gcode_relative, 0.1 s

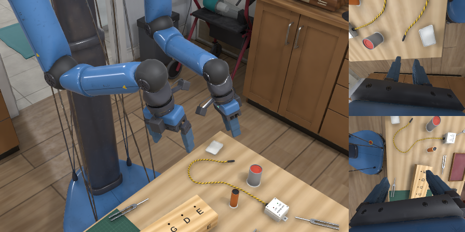R 480 -18 225, 9 21 -97, 92 36 16, 94. L 451 244 109, 25 21 -95, -94 27 -19, 32. Base. Camera 1063 -446 915, -62 46 -64, 59 81 0

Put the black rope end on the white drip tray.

T2 G91 G1 X9.8 Y-9.8 Z-8.7 A2.7 B1.2 C-6.4 S32.1
